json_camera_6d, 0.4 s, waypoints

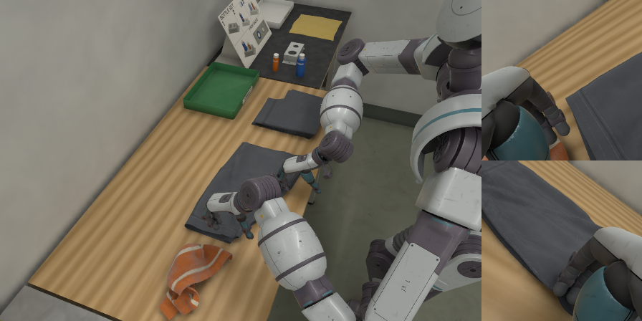R 191 99 1484, -1 71 70, -93 -25 25, 90, tips 7 -29 143, 30 81 154, 6 81 154. L -50 197 1269, -1 71 70, 93 26 -25, 90, tips 7 30 143, 29 -81 154, 6 -81 155. Base. Camera 1136, 0 -71 -70
{"right": {"position": [0.191, 0.099, 1.484], "rotation": [-0.358, 0.653, -0.667, -0.934, -0.255, 0.252], "gripper": 0.090, "thumb": [0.007, -0.029, 0.143], "index": [0.030, 0.081, 0.154], "middle": [0.006, 0.081, 0.154]}, "left": {"position": [-0.050, 0.197, 1.269], "rotation": [0.363, -0.655, 0.662, 0.932, 0.259, -0.254], "gripper": 0.090, "thumb": [0.007, 0.030, 0.143], "index": [0.029, -0.081, 0.154], "middle": [0.006, -0.081, 0.155]}, "base": [0.000, 0.000, 0.000]}

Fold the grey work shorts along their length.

{"right": {"position": [0.179, 0.057, 1.443], "rotation": [-0.358, 0.653, -0.667, -0.934, -0.255, 0.252], "gripper": 0.089, "thumb": [0.007, -0.029, 0.143], "index": [0.030, 0.081, 0.154], "middle": [0.006, 0.081, 0.154]}, "left": {"position": [-0.050, 0.197, 1.269], "rotation": [0.363, -0.655, 0.663, 0.932, 0.259, -0.254], "gripper": 0.089, "thumb": [0.006, 0.030, 0.143], "index": [0.029, -0.081, 0.154], "middle": [0.006, -0.080, 0.155]}, "base": [0.000, 0.000, 0.000]}
